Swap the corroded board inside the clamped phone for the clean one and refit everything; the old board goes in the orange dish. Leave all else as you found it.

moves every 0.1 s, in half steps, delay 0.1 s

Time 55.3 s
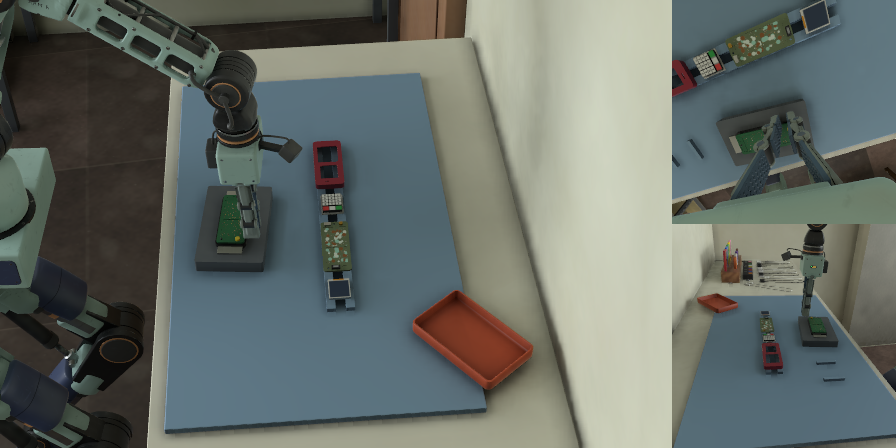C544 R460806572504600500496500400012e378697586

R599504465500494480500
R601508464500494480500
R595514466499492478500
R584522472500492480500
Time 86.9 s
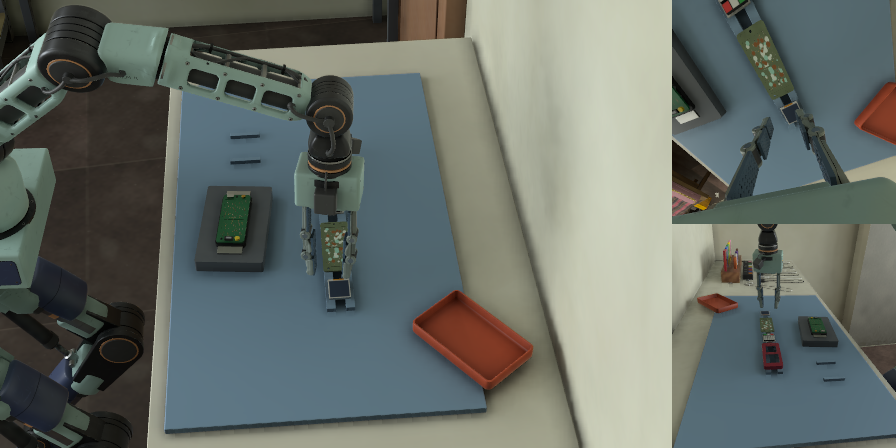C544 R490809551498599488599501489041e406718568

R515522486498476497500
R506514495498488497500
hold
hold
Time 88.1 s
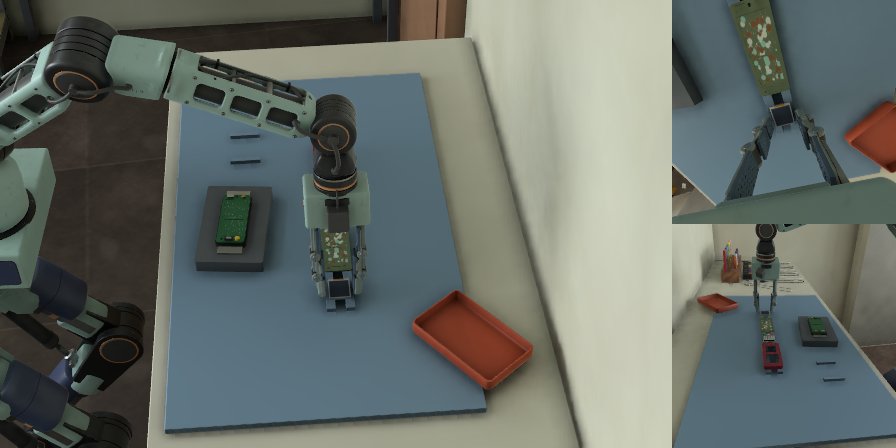C544 R492815548501599486600500505041e408721566

hold
hold
R500500500501500502490
hold
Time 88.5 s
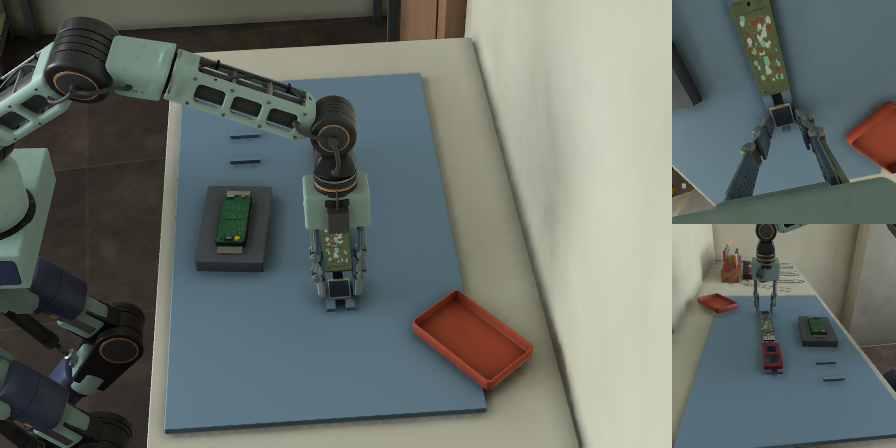C544 R492815548501599486600500505041e408721566

R500502500500500500500
hold
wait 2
R500496500
R500492500
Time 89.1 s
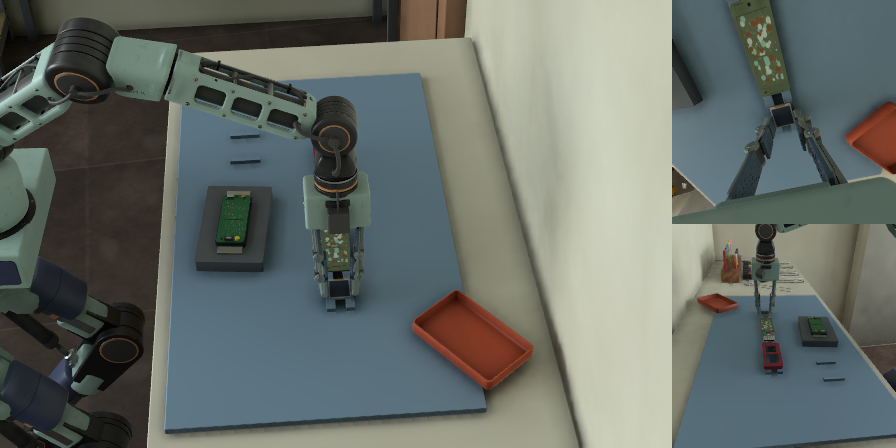C544 R492815548501599486600500505033e408721566

R500486500
R498482501
R494474505
R484470512500502500500
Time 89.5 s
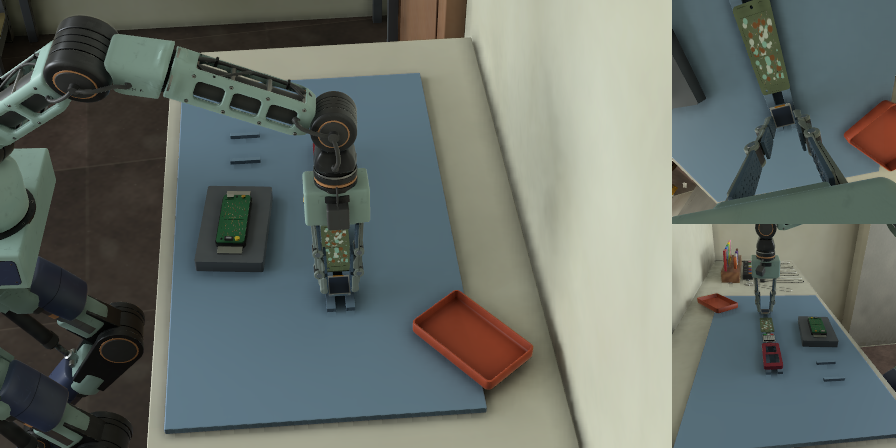C544 R492813548501599486600500505033e407721566

R464470525500504500500
R443474538500504500500
R432478546500504500500
R426484551501506502500
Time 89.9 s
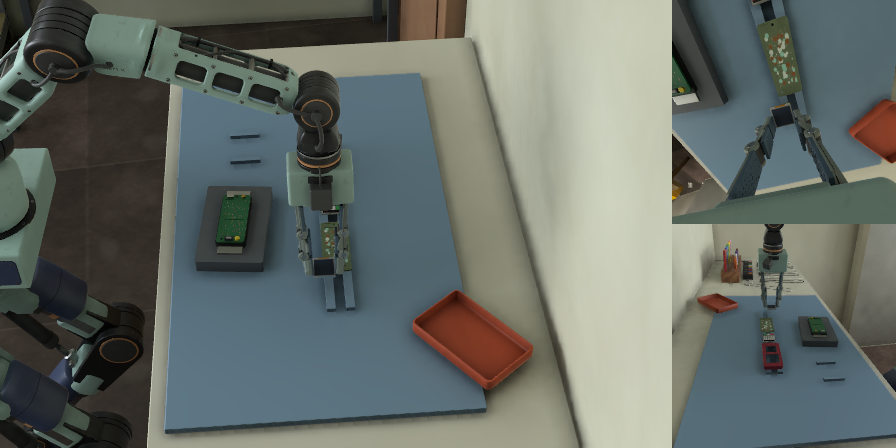C544 R485807554501599486600500503033e400713570

R423490553501506502500
R421494555500506503500
R421498555500506503500
R423502553501504502500
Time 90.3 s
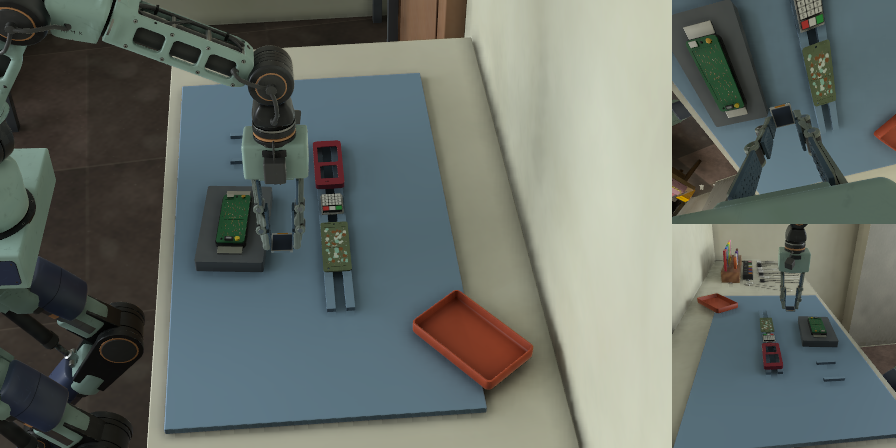C544 R468804565500599486600500499033e387702577

R429506549501504502500
R440508540501504502500
R457512530501504502500
R474514519
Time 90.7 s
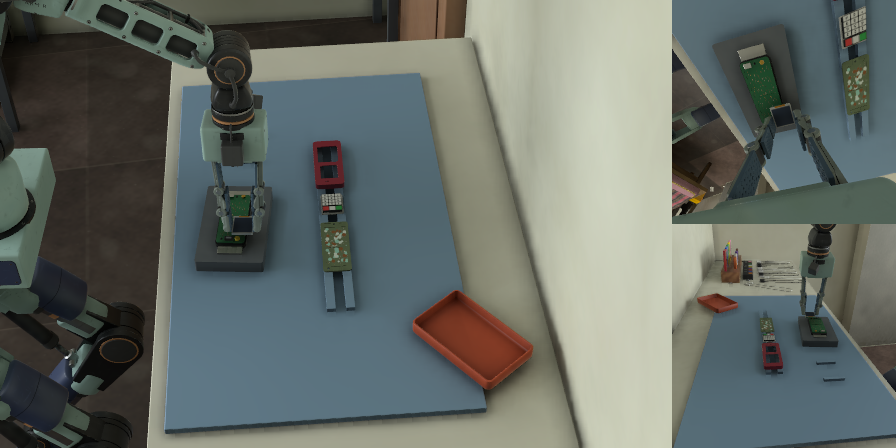C544 R453805576500599486600500495033e375696584

R489510508
hold
hold
hold
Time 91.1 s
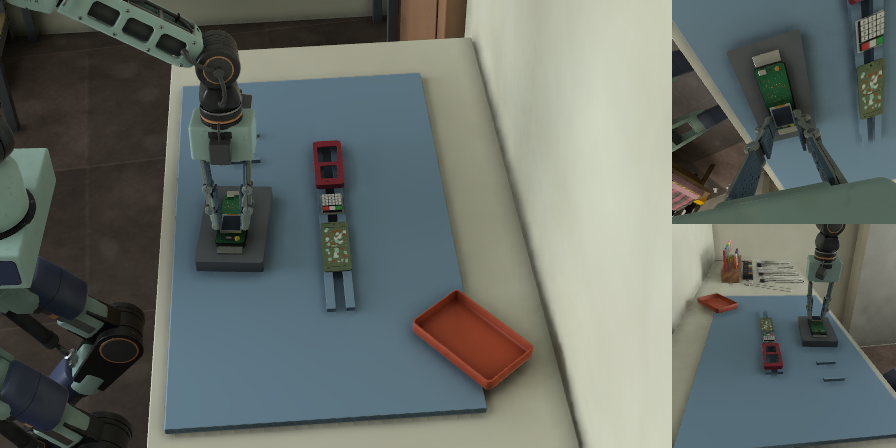C544 R449807578499599486600500495033e373695585

R500504500495502506500
R500508500492502509500
R500508500493500508500
R499506498497500502500
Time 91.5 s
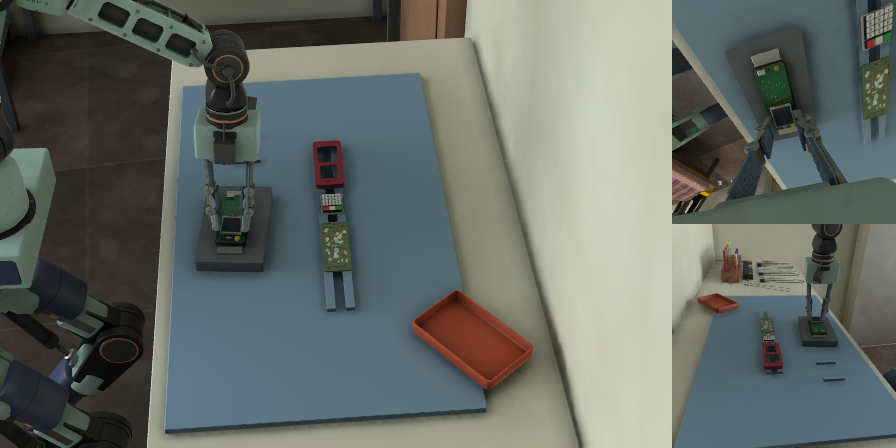C544 R449808578495598482600504494033e376696585

hold
R500502500
R501502502
R504502505502500499500
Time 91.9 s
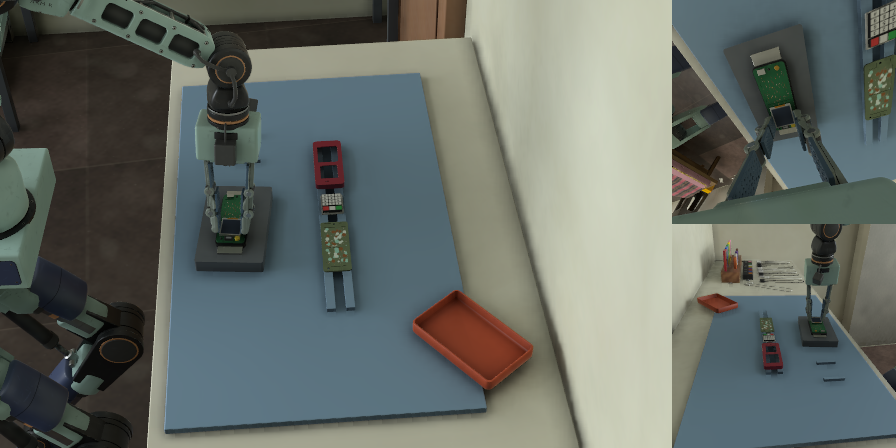C544 R449809578494598482600504494033e377697585

R502502503506500495500
R499502498508500491500
hold
R499500498
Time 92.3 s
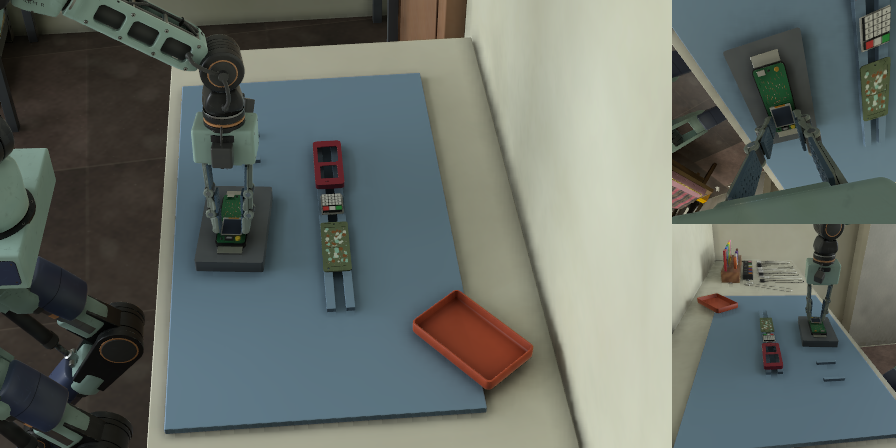C544 R449809578499599486600500494033e375696585

R499502498
R499504498
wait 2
R500502500
R500500500500500500508
hold
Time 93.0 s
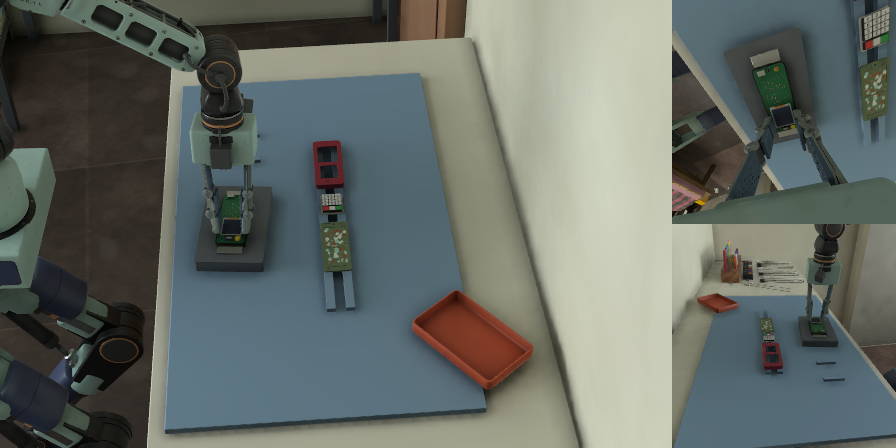C544 R449809578499599486600500494033e374696585

hold
hold
R500498500
R500494500
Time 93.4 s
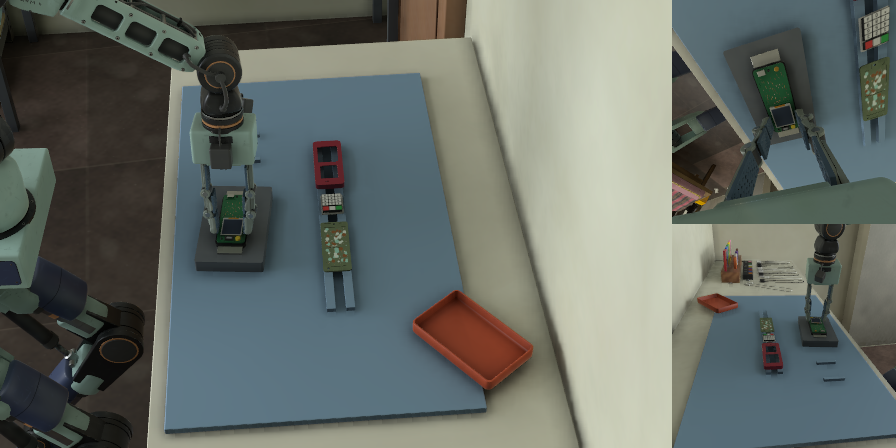C544 R449809578499599486600500494041e374696585

R503490500502500499500
R514492502509500498500
R527498502517500500500
R531504501518500501500
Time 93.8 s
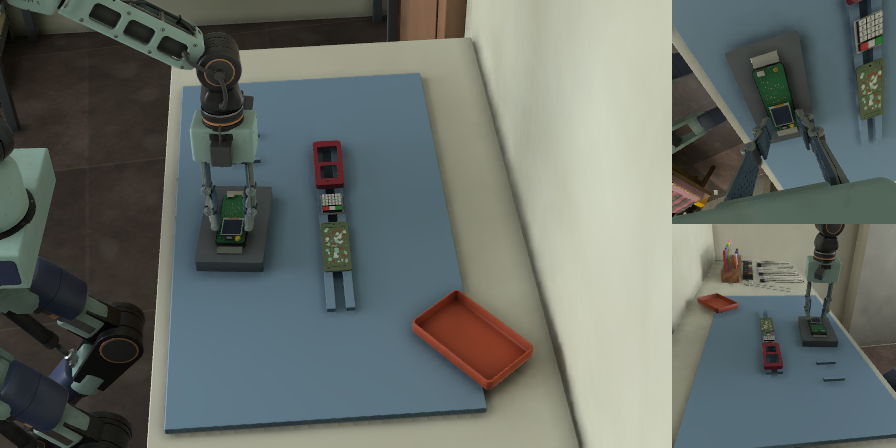C544 R450808578500599488600500494041e374696584

R527504502517500500500
R515506504
R506508501
R500510500
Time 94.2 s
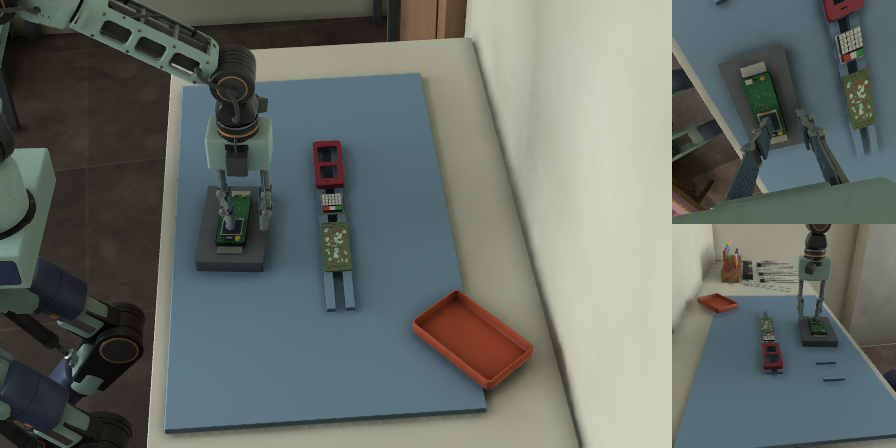C544 R456809579499600500600501494041e378698580

R500508500
hold
hold
hold
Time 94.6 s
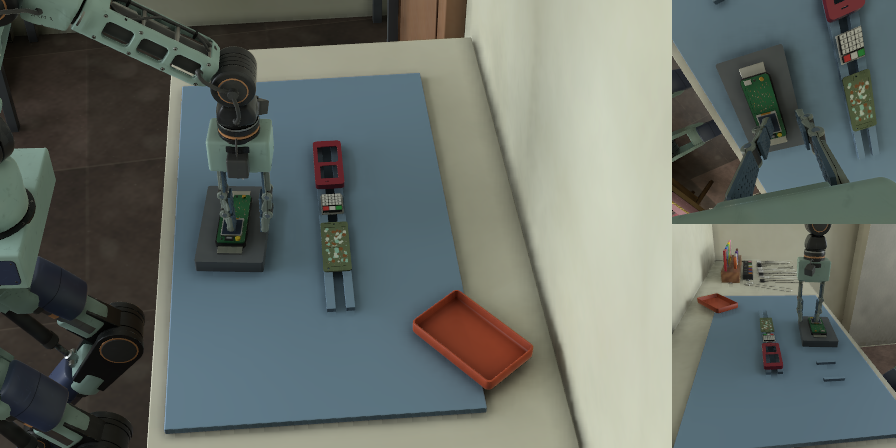C544 R456809579499600500600501494041e379698580

R499504498
R499500498
R499492498
R501484502
R518478511496498498500
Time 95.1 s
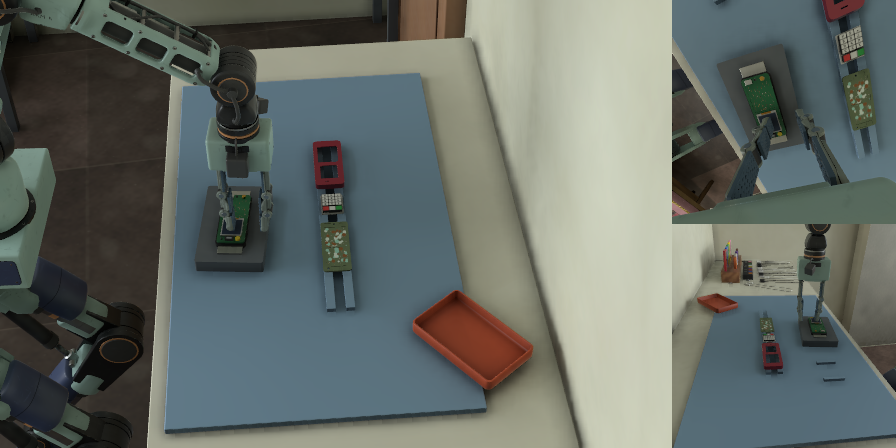C544 R456808579500600500600500494041e379698580

R538478521490496500500
R563486533486496501500
R581494544484494502500
R591502551483494500500
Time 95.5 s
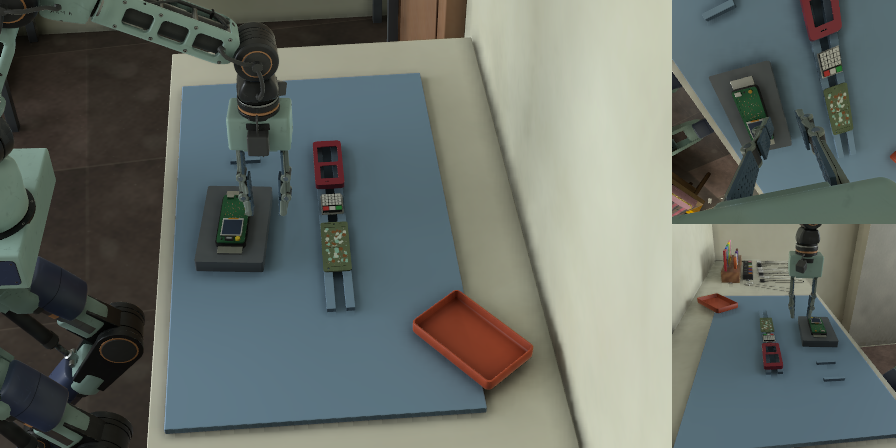C544 R466804584500600492600500497041e384700581

R590512550482494499500e587550519
R582522546482492499500
R573532540483492498500
R548534527486494498500
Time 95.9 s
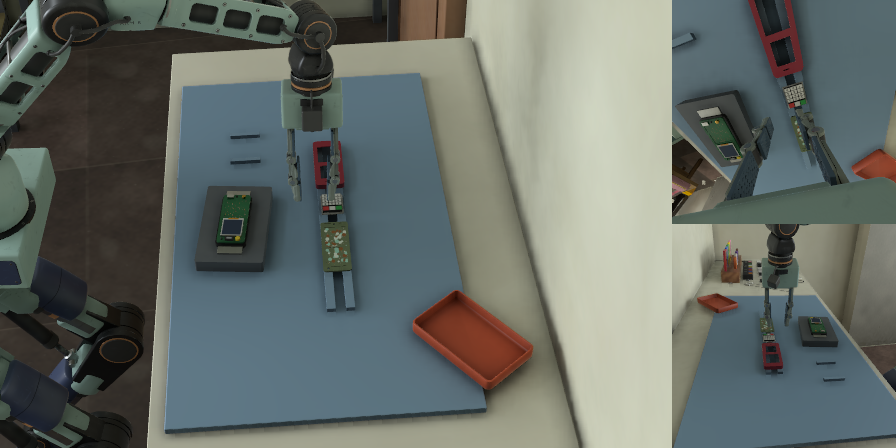C544 R485808594499598479600501502041e403711586

R525530514490496497500
R511518504495498496500
R503506500
hold
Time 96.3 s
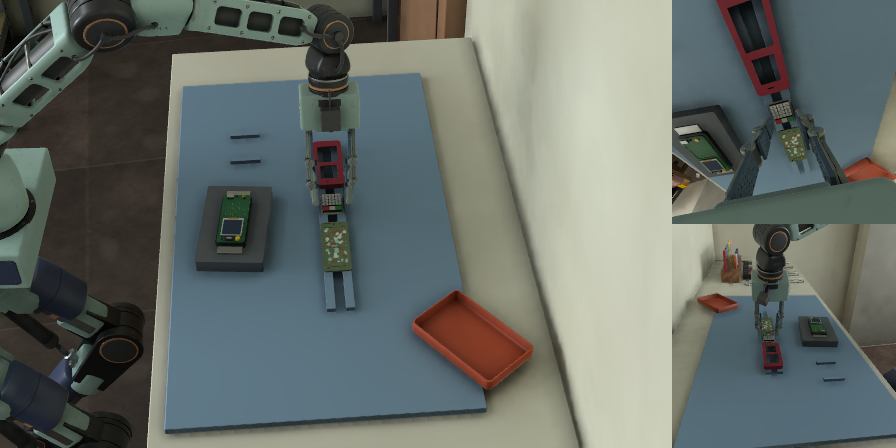C544 R490813597501596472600500504041e411717591

hold
R499506498500498500500
R499510498
R500510500
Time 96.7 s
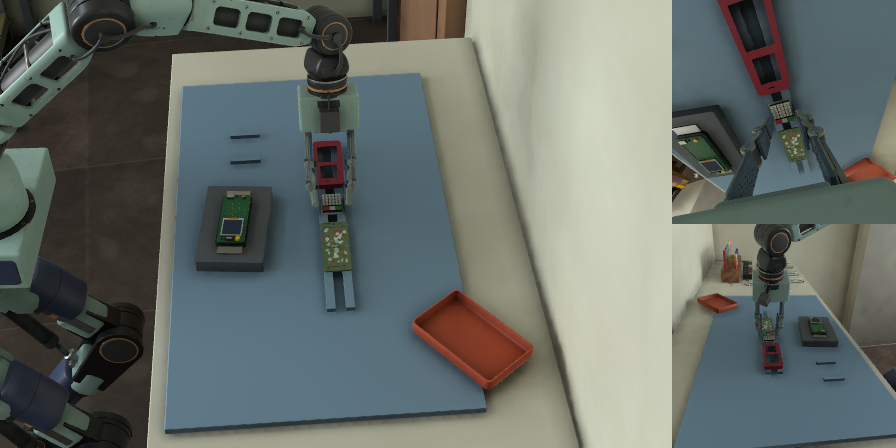C544 R490814597501596472600500505041e410717591

R500508500
R500506500
R500504500
hold
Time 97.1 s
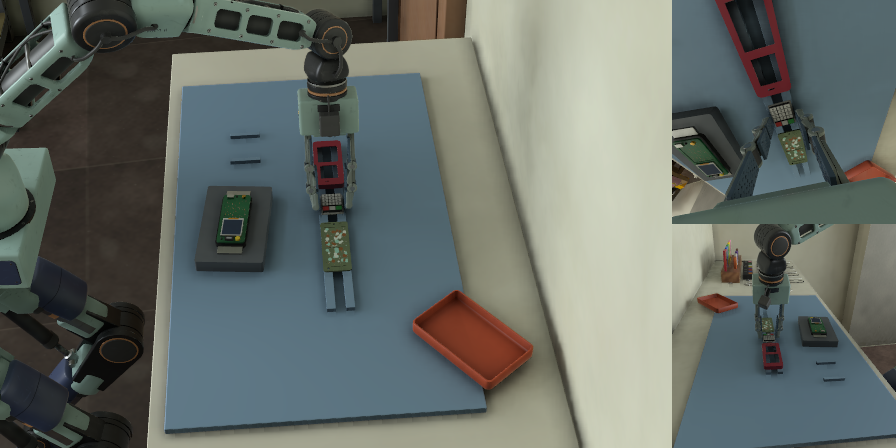C544 R490815597501596472600500505041e411718591

R498502501
R500502500
hold
hold
hold
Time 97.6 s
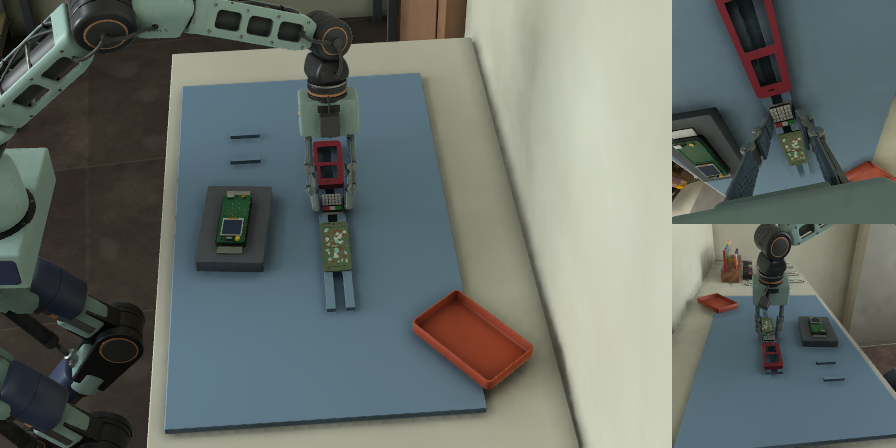C544 R490816597501596472600500505041e411718591

R498500501500500500494
hold
R500500500
R500500500500500500497
hold
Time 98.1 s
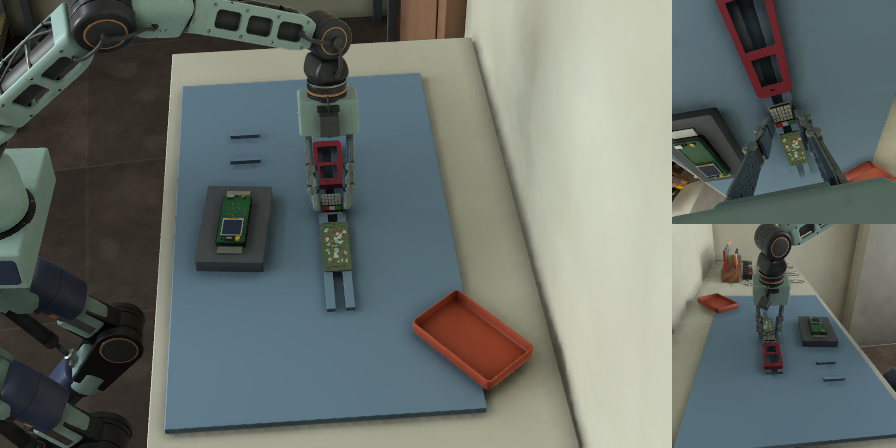C544 R490816597501596472600500505036e411718591

R500500500
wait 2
R500498500
R500492500
R500486500
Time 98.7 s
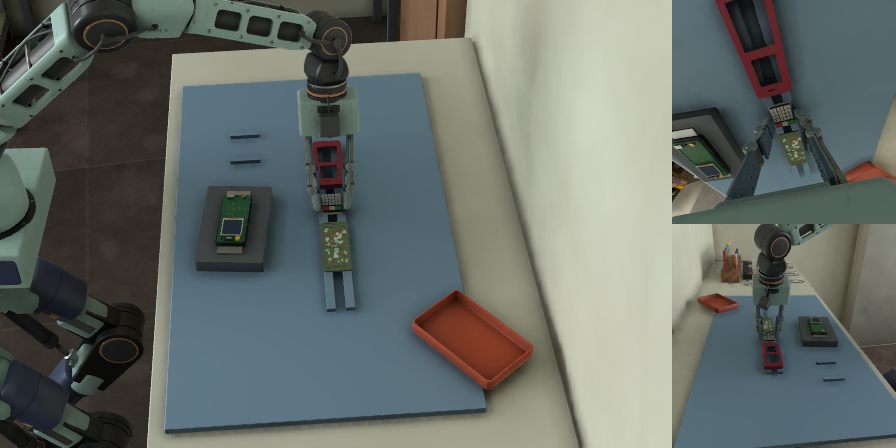C544 R490815597501596472600500505036e411718591

R500482500
R494474499500502500500
R483466498
R460466493500504500500
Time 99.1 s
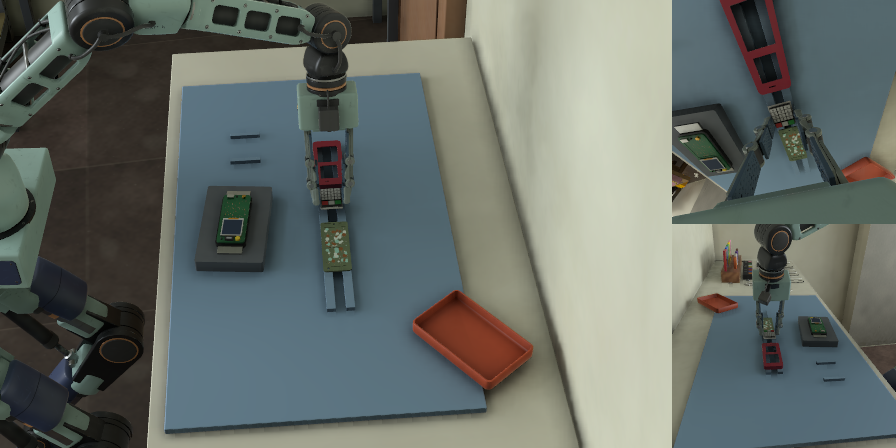C544 R490811597501596472600500504036e410716591

R438470487500506500500
R420474483500506500500
R411482485500506500500
R408492484500506503500
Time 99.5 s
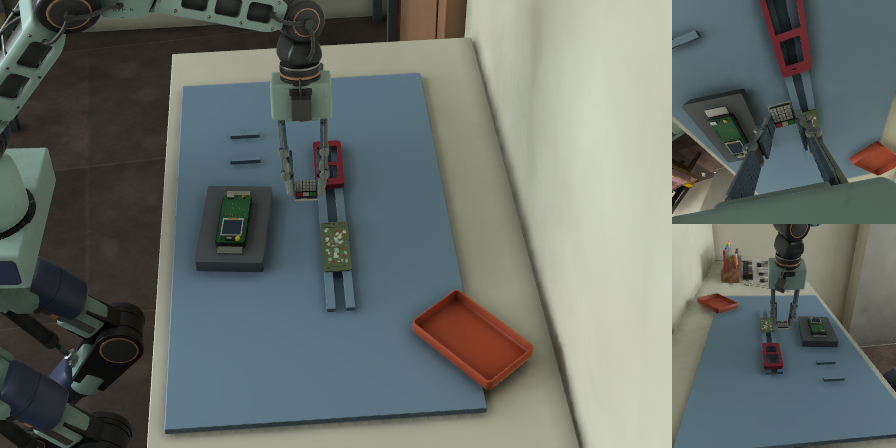C544 R477805595501596472600499501036e398707589

R410498483500506503500
R417506483501506502500
R428512487501506502500
R450518490500506503500
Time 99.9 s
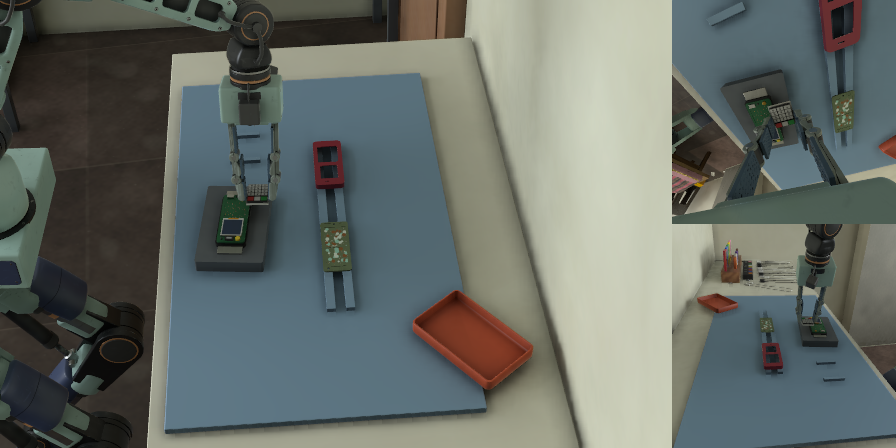C544 R458804591500596473600499497036e382698590

R471518494
R488512497
hold
R500500500
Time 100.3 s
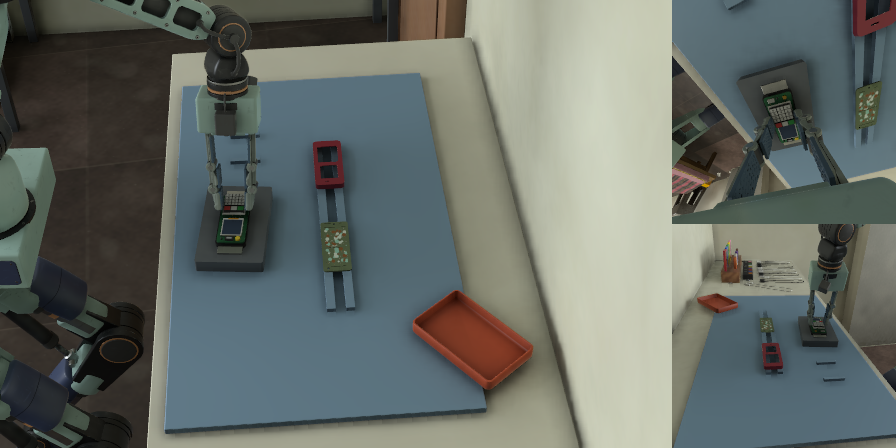C544 R450808590498596473600500494036e377696591

hold
hold
R500504500495500504500
R500506500492500509500
R501506502493500508500
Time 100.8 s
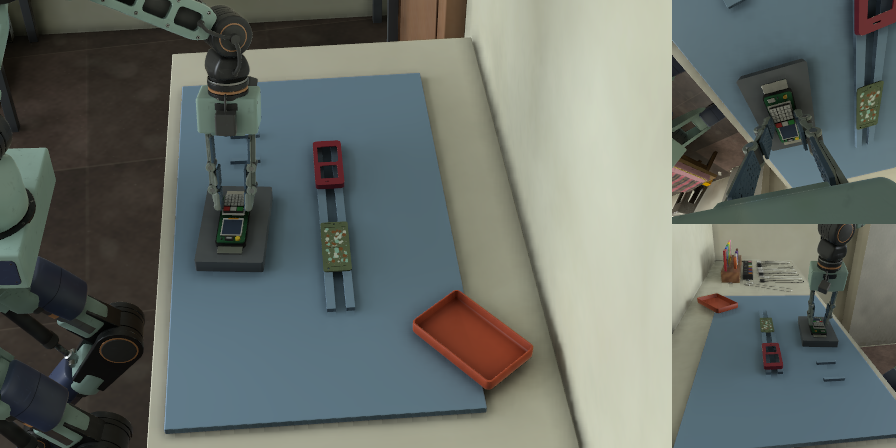C544 R450808590497596471600501494036e379697591

R500504500
R499504498
R500504500
R502502503
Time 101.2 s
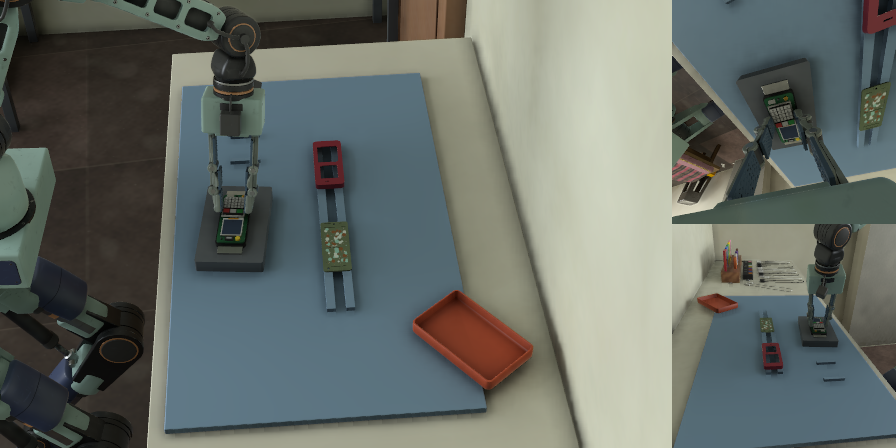C544 R450809590494595469600505494036e382698591

R504500505
R502502503504500495500
R500502500507500490500
R499502498507500492500
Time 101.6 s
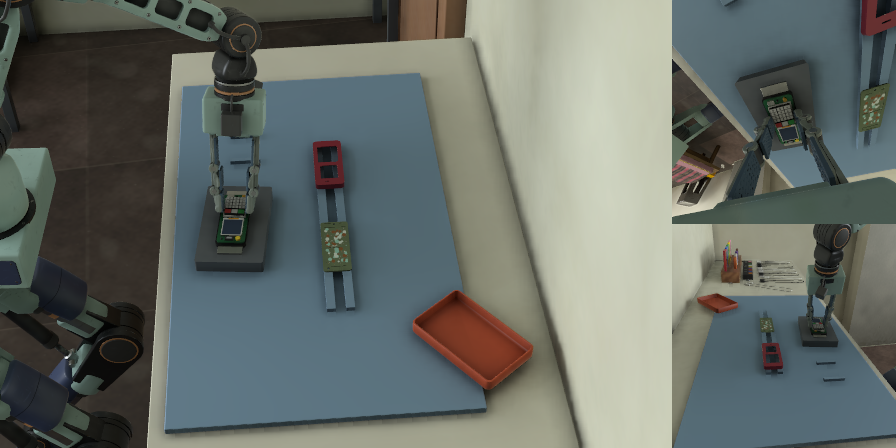C544 R450809590495595469600503494036e381698591

R499500498
R499502498
hold
R500504500
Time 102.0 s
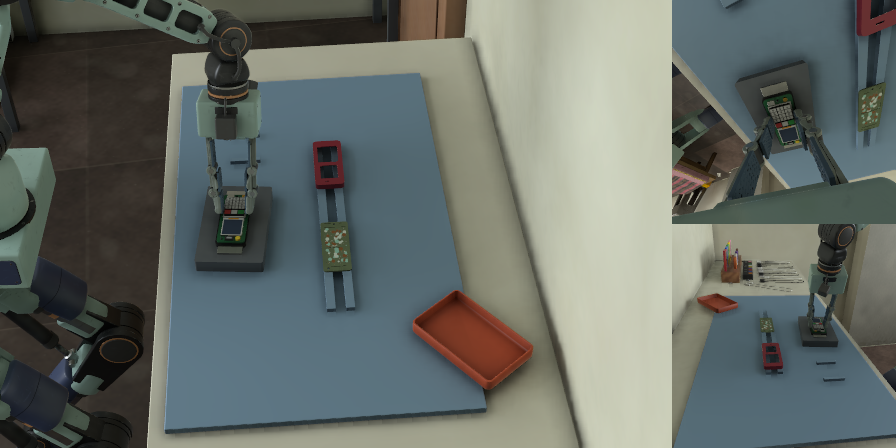C544 R450810590498596472600500494036e379697590

hold
hold
R500502500
R500500500500500500505
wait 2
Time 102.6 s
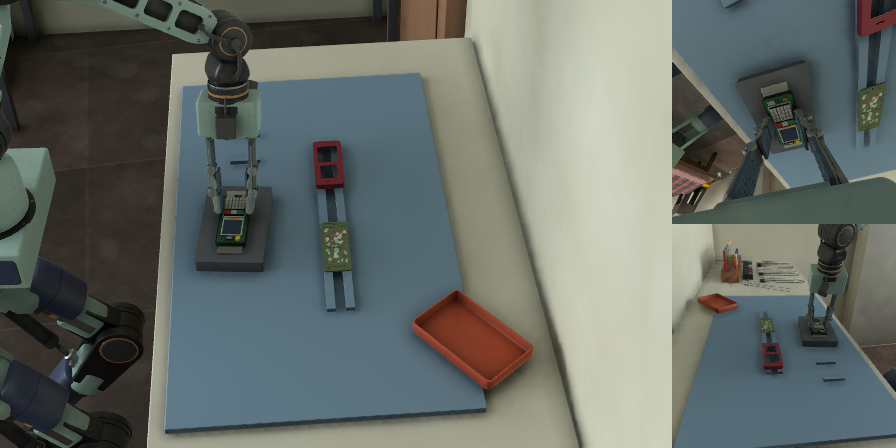C544 R450809590498596472600500494041e379697590

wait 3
R500496500
R500492500
R500486500
R504484502
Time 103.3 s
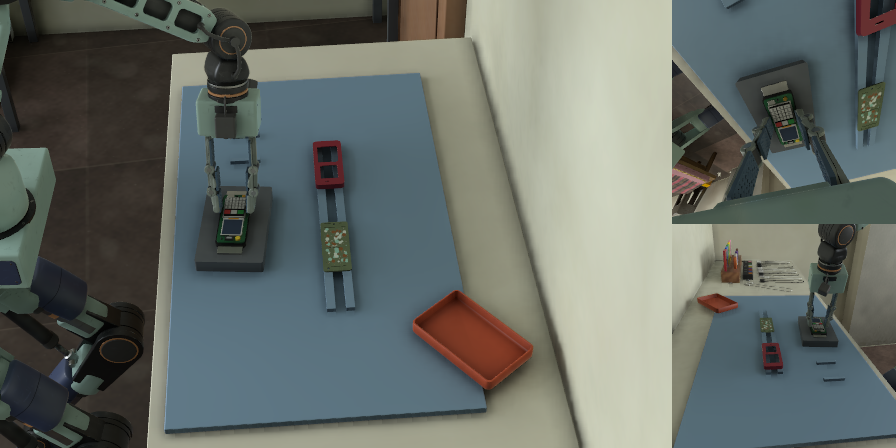C544 R450809590498596472600500494041e378696591

R518482514504498499500
R532484529507496500521
R552488546510496500500
R569494558513496500500
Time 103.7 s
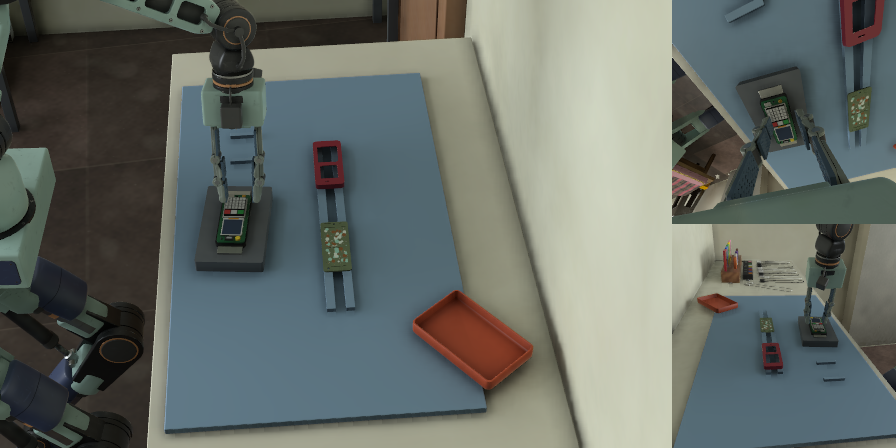C544 R454805593499597475600500495043e379697591

R579500565516494501500
R582504569514494499500
R579508568516494498500
R579512568516496498500
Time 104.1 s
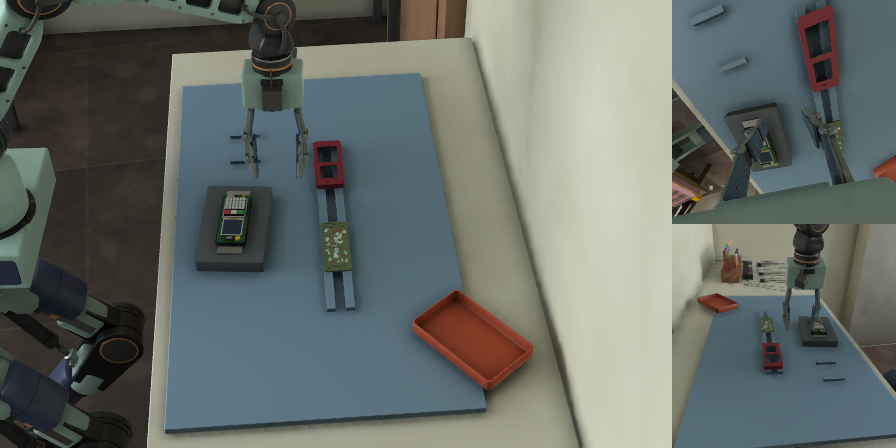C544 R470804606499599484600501499062e393704590

R571520561516496498500
R564526555516494498500
R543528537512494499500
R526528521509496498500
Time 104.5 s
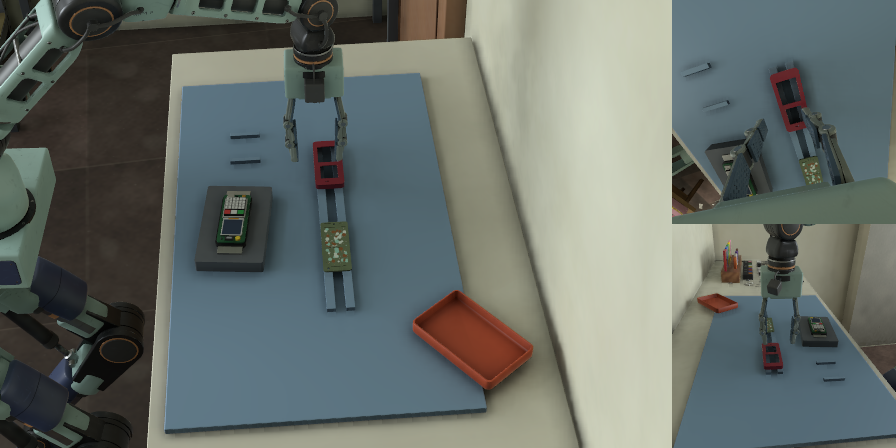C544 R486808620500600496600501503062e407714591

R509516508
hold
hold
R500500500
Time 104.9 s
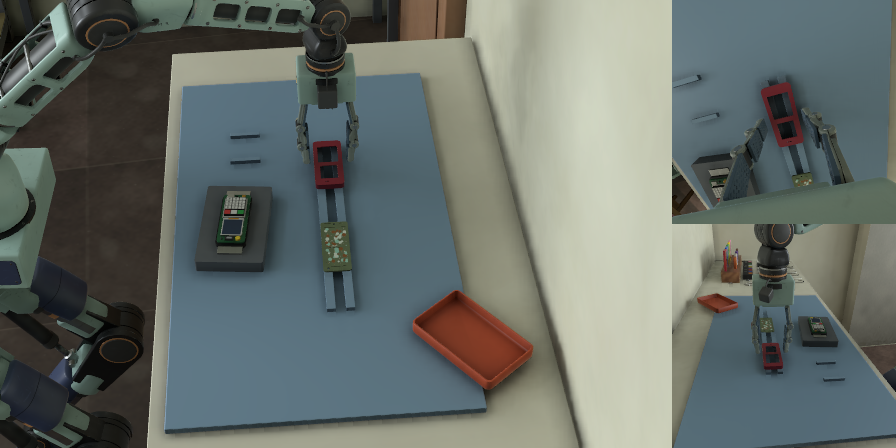C544 R489812623500600500600500505062e411717591

R500502500
R500508500
R500514500
R500514500
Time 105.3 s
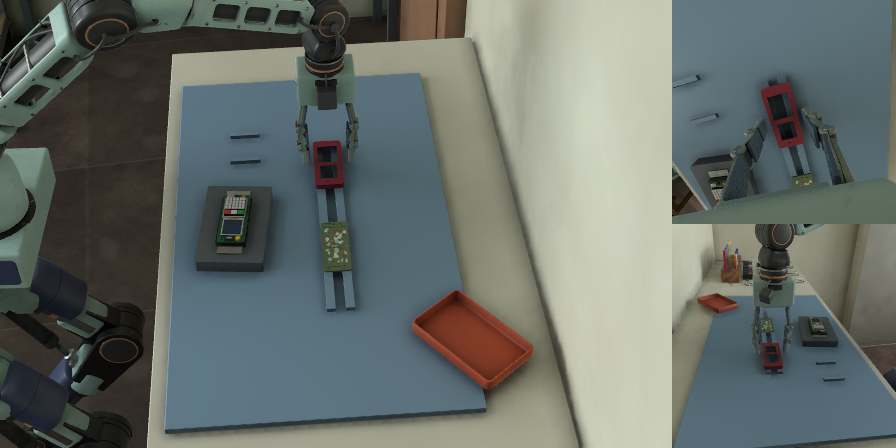C544 R489813623500600500600500505062e411717591

R500510500
R500508500
R500506500
R500504500
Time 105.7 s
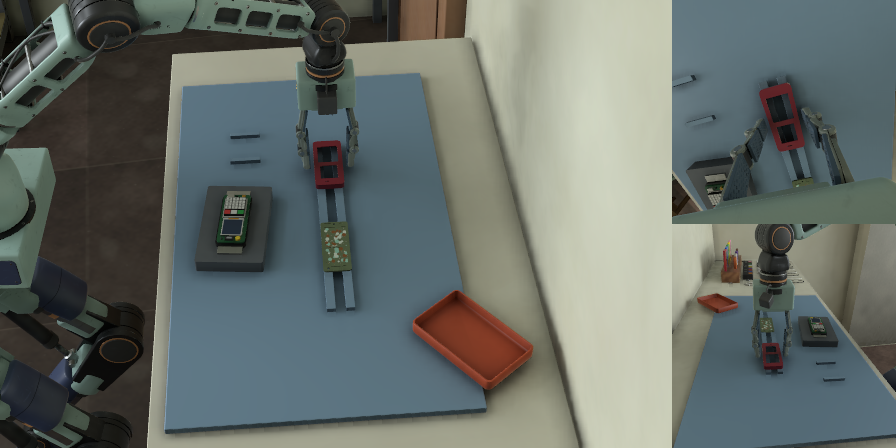C544 R489815623500600500600500505062e411718591

R500502500
R500502500
R500502500501500502479
hold
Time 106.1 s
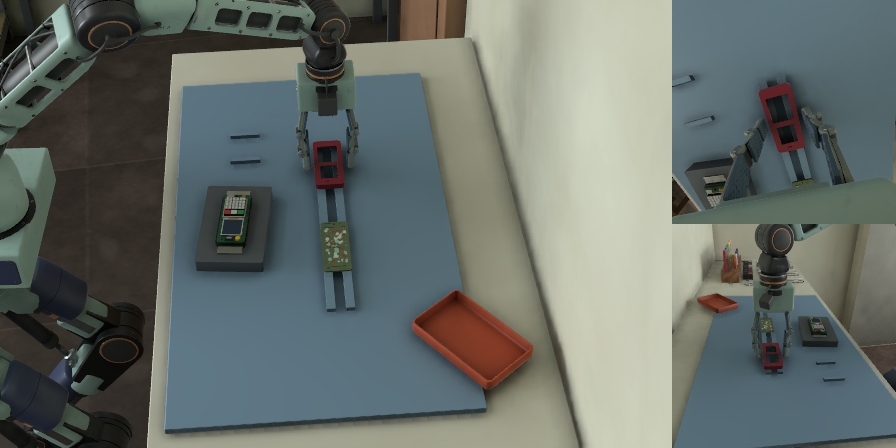C544 R489816623500600500600500505062e412718591

hold
hold
R500500500
hold
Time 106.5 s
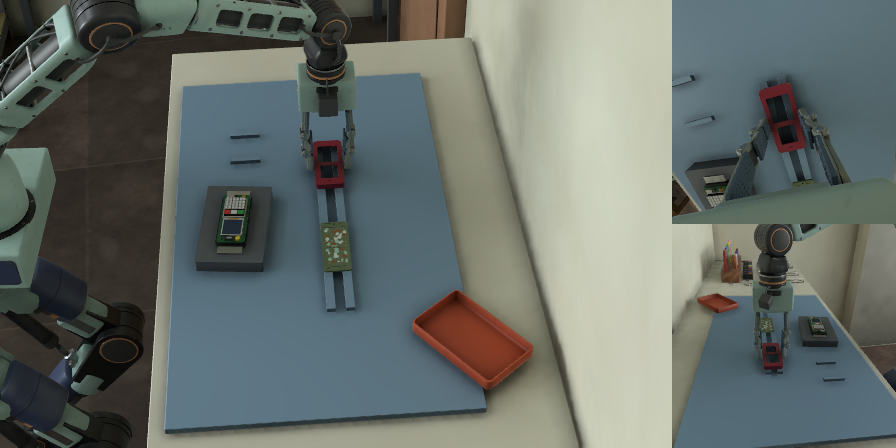C544 R489816623500600500600500505049e412719591

hold
R500500500500500500490
hold
hold
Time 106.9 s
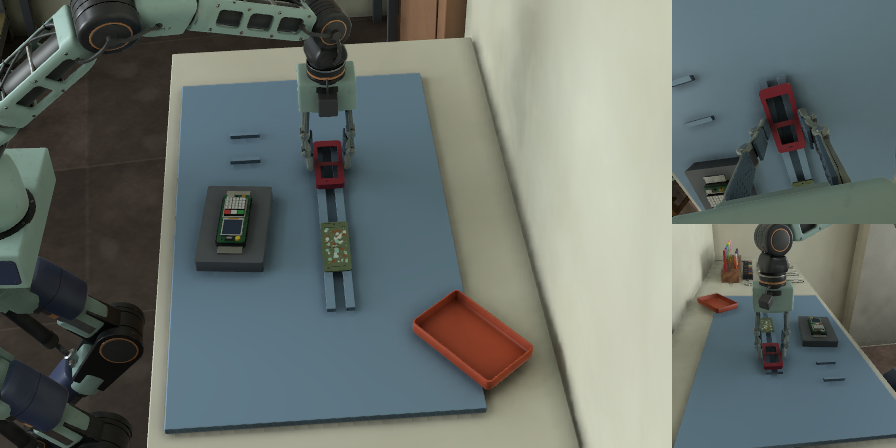C544 R489816623500600500600500505049e412719591

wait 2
R500498500
R500494500
R500486500e498498494
R500480500
R494474492499502498500
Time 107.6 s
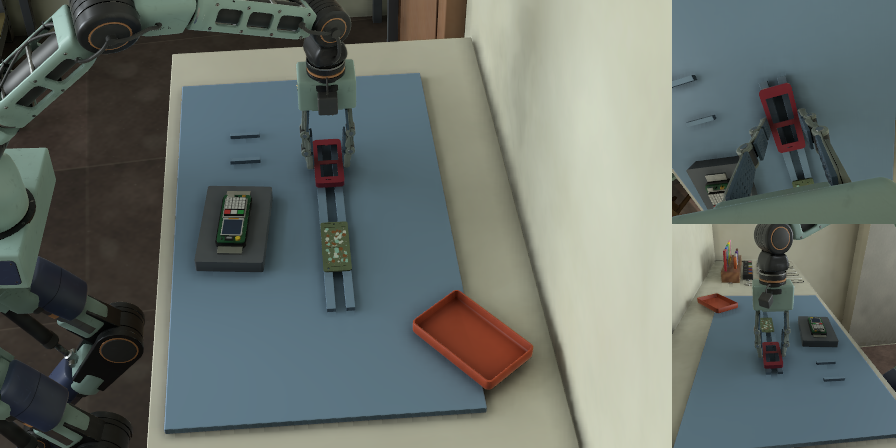C544 R489815623500600500600500505049e412718591

R485470484
R467470467500504500500
R451472452501504502500
R437478440501504502500
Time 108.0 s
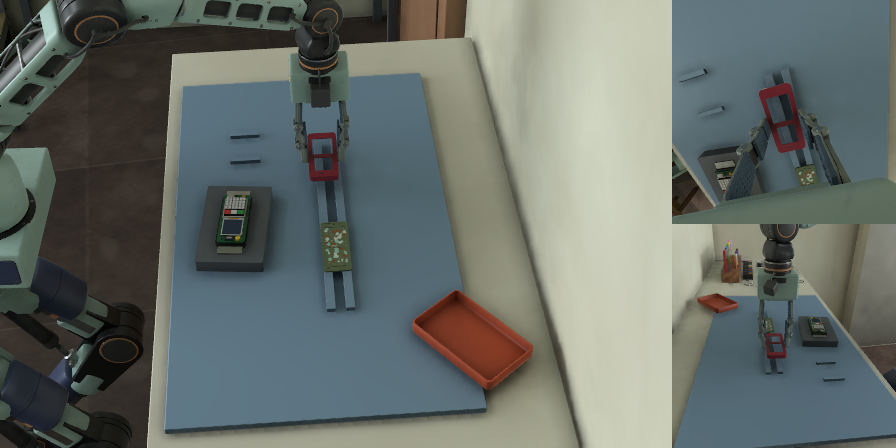C544 R485809619501600500600499503049e406713589

R432484433498506501500
R431490435
R429492433500504503500
R428496431501506502500
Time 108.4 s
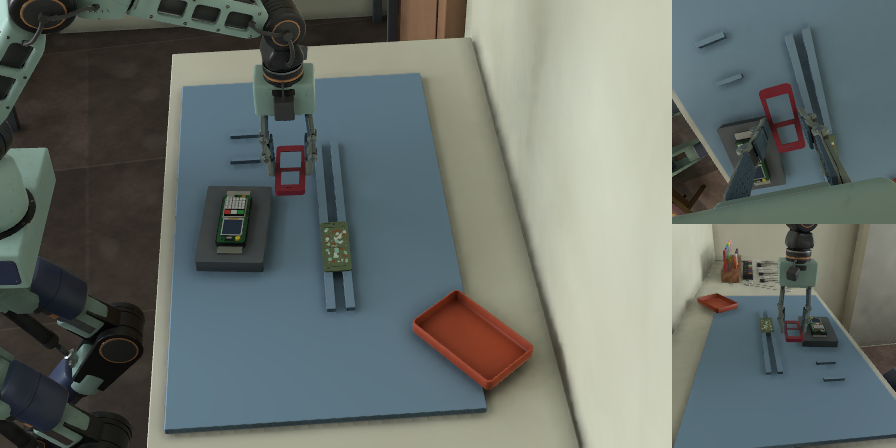C544 R471805606501600500600499500049e392703584

R432500433
R437504440498504501500
R445506447498504501500
R460510460500504503500
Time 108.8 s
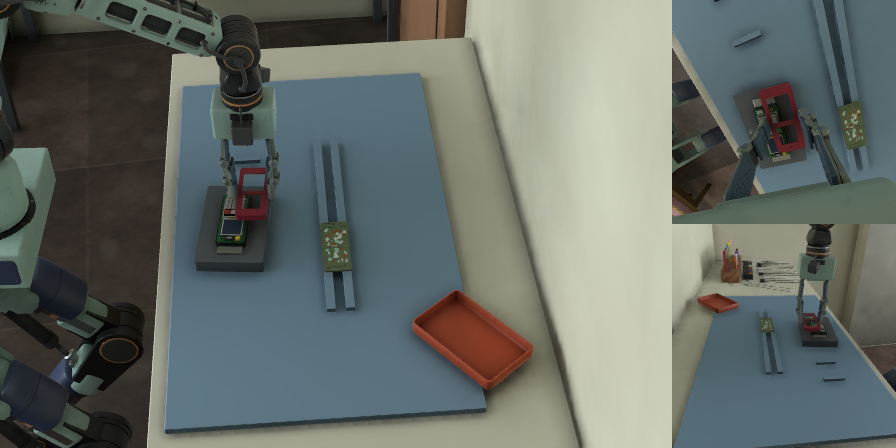C544 R456805591501600501600499496049e377697583

R474512475
R489508488498502501500
hold
R500500500
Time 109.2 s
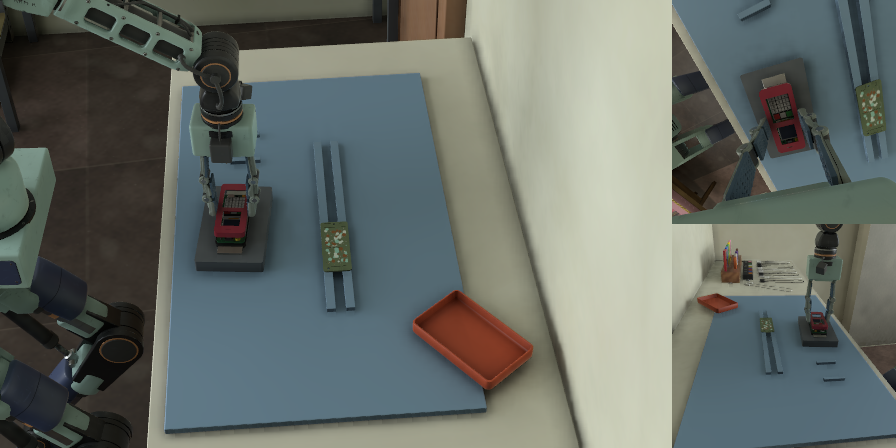C544 R450807585500600500600500494049e372695583

hold
hold
R502506499
R502510499
R500512500
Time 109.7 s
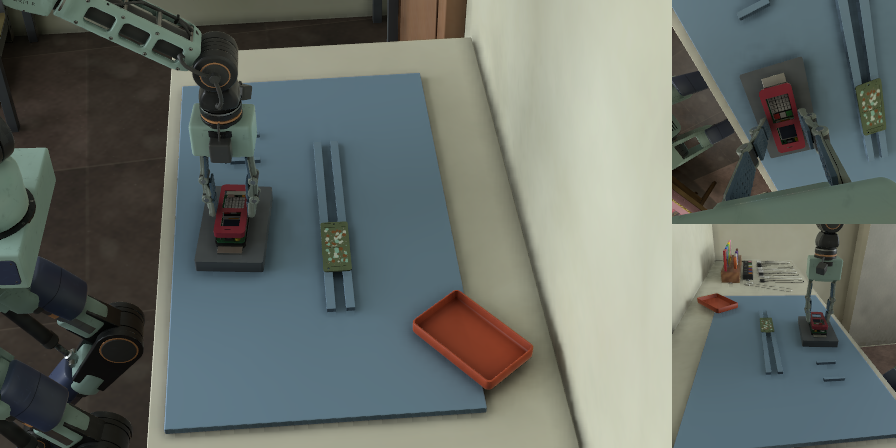C544 R450807585500600500600500494049e373695583

R498510501
R500508500
R500506500
R500504500
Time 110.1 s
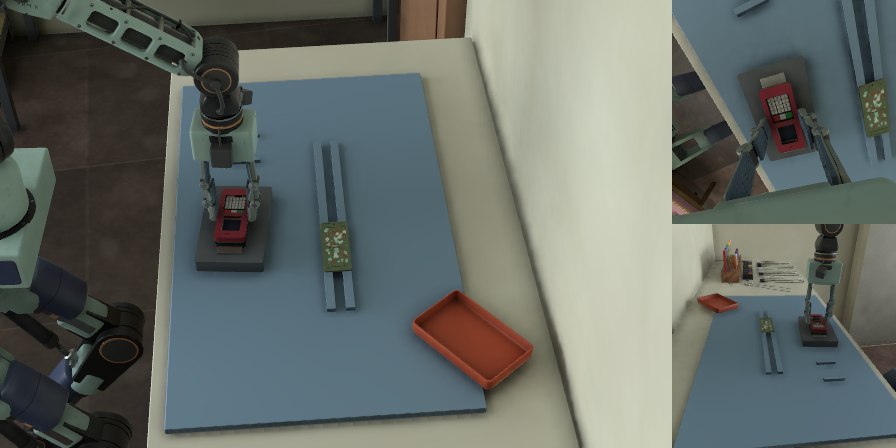C544 R450810585500600500600500494049e374696583

R500504500
R500504500
R500504500
hold
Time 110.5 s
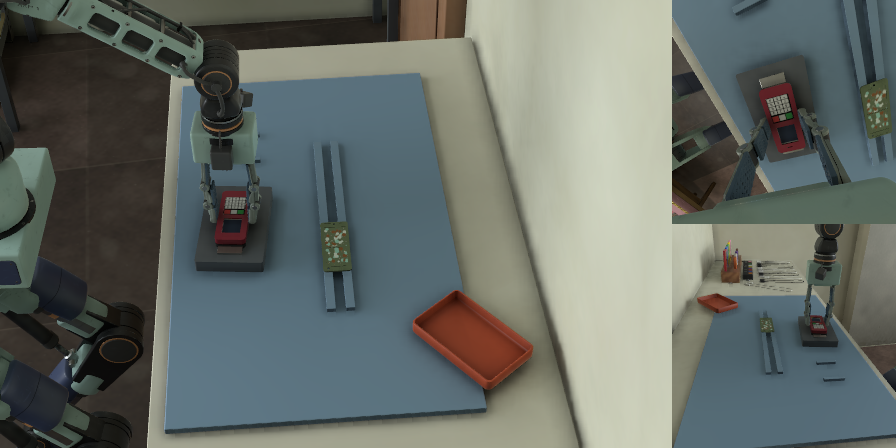C544 R450810585500600500600500494049e374696583

hold
R500506500
R500510500
R500512500
R500516500
R500518500
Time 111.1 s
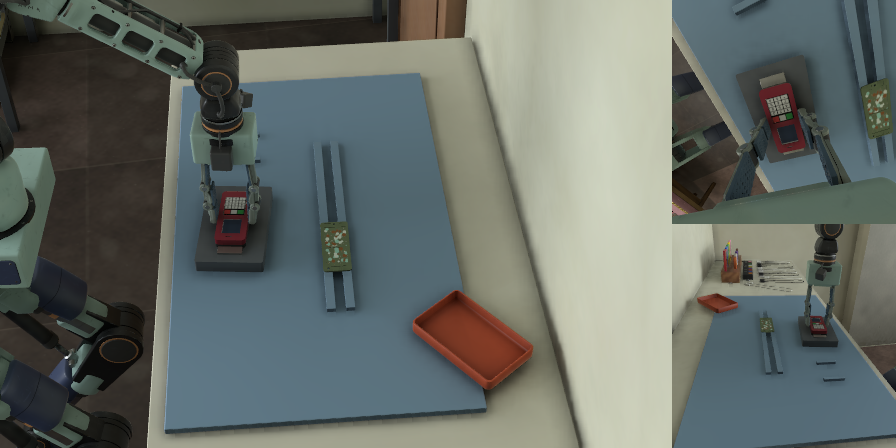C544 R450811585500600500600500494049e375696582

R500522500
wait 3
R500516500
R500510500
R500506500
